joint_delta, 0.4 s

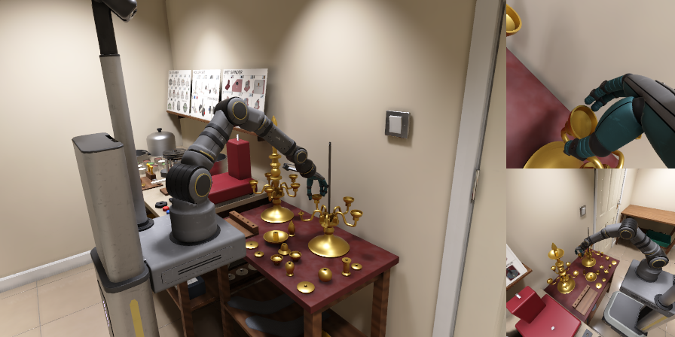R joints -23 44 -20 91 23 12 -10, 608 65 175, -1 -5 -100, 100 1 -1, 52, tips 12 6 105, 20 72 105, 6 71 105. Torso joints 582. Base. Camera -271 -860 704, 51 80 -31, 83 -55 -6

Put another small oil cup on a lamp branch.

R476404472609491486509502t500499500i500501500m500502500
